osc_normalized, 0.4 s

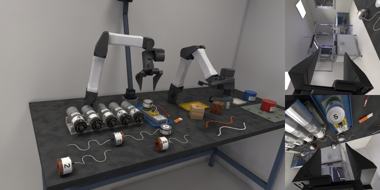R 211 -11 177, 54 -12 -84, 21 98 0, 75. L 470 210 226, 54 -84 1, 15 8 -99, 75. Camera 1195 -638 541, -81 49 -33, 49 87 10

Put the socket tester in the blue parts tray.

done
